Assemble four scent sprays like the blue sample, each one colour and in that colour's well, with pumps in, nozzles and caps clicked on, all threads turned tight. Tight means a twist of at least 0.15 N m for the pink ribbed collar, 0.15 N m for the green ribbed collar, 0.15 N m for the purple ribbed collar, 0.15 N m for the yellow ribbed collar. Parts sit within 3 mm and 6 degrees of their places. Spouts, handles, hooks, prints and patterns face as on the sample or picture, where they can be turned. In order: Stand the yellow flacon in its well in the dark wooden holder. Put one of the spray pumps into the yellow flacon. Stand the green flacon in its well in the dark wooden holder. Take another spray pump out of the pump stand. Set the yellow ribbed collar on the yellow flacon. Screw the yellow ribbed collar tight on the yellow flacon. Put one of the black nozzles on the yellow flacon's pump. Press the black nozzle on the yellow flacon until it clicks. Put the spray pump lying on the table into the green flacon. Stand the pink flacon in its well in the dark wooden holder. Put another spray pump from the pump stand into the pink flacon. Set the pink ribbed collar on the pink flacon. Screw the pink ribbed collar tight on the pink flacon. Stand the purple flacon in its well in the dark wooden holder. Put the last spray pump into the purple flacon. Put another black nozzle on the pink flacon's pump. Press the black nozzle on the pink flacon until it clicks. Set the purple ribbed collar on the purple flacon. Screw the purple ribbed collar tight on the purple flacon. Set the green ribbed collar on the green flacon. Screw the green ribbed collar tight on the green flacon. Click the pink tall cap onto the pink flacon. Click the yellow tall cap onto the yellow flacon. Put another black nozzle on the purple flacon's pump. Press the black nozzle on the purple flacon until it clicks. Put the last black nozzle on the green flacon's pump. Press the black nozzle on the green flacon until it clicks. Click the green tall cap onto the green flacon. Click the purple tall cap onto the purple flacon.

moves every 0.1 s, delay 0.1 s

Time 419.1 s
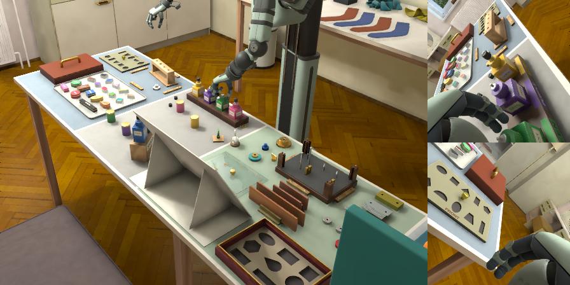C533 R424704837491600498406491466024t512521605i520557606m505558606r492534555e490601856 L507712661500600500586500449035t513485605i520437605m505437605r491466555e548603665

L502500500t500498500i500502500m500502500
Lt500495500i500505500m500505500
Lt500495500i500505500m500505500
Lt500495500i500506500m500505500
Lt500496500i500506500m500505500
Lt500495500i500506500m500505500
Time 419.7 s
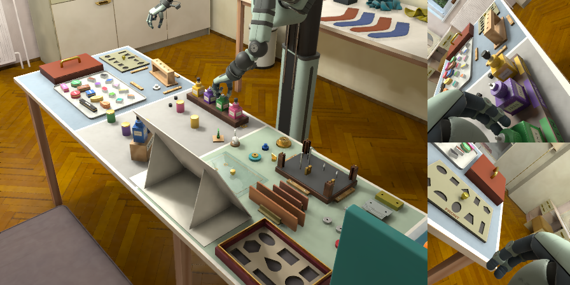C533 R424704837491600498406491466024t512521605i520557606m505558606r492534555e490601856 L508712661500600500586500449024t513480605i520443605m505443605r491466555e548604665

Lt500495500i500506500m500505500
Lt499500500i500506500m500501500
Lt500495499i499503499m500503499
Lt501483495i498506498m500508497r500500498
Lt503473490i498510496m500512495
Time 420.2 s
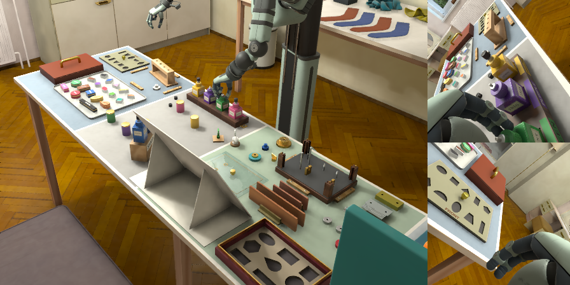C533 R424704837491600498406491466024t512521605i520557606m505558606r492534555e490601856 L508712661500600500586500449018t512478605i520449606m505446606r491466555e548604665

Lt502479493i499508497m500510496r500500498
Lm499510495r500500498
Li498509497m499511495r500500498
Lt502480493r500500498
hold
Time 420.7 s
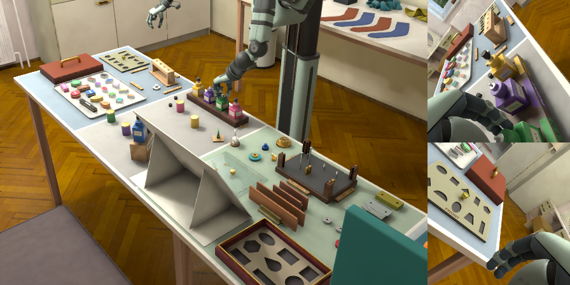C533 R424704837491600498406491466024t512521605i520557606m505558606r492534555e490601856 L508712661500600500586500449016t513476604i520449605m505446605r491466552e548604665

Lt502479492i498509496r500500498
Lt502478492m499512495r500500498
Li498510496r500499498
Lr500499498
hold
